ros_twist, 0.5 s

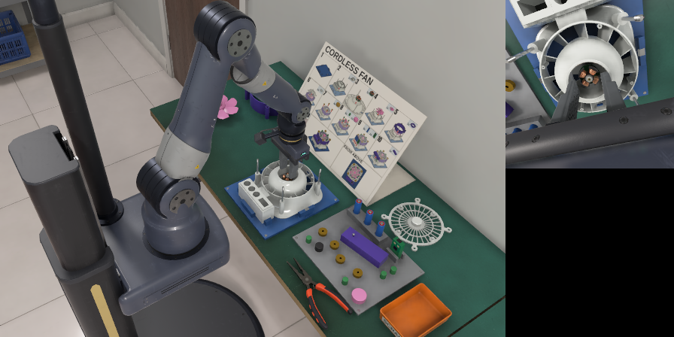R 421 28 93, 0 1 -100, 1 100 1, 33. Base. Camera -215 -755 1128, 38 58 -72, 84 -55 1

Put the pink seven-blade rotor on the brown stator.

twist: {linear: {x: 0.009, y: 0.152, z: 0.037}, angular: {x: 0.00, y: 0.00, z: 0.12}}
gripper: {position: 0.028}
cmd_vel: {linear: {x: 0.000, y: 0.000}, angular: {z: 0.000}}
